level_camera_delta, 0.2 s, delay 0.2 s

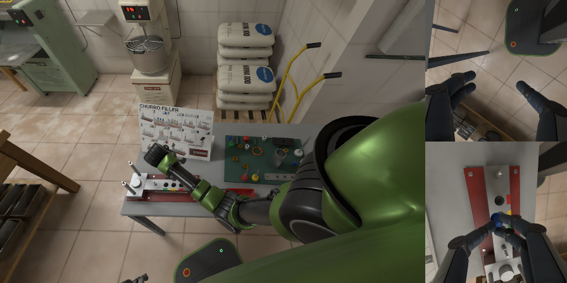R -194 806 371, 7 98 -20, -3 -20 -98, 0, tips 0 -7 144, 12 13 147, -12 2 144. L -241 839 -79, -11 96 25, 38 27 -88, 70, tips 0 44 145, 12 -43 147, -12 -43 147. Base. Head -28 54. Camera 1736, 0 81 58, 100 0 0

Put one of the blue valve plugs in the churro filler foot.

R453501485501501502500t500506497i500488495m500498499 L500500500500500500501t500500500i500500500m500500500 B500500500
